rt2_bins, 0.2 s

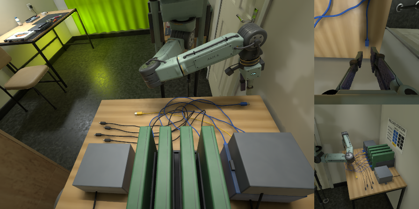R 585 228 107, 2 26 -97, -100 9 0, 21. Camera 1054 -142 592, -67 -5 -74, 5 99 -11

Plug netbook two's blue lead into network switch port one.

0 127 128 118 128 128 128 210
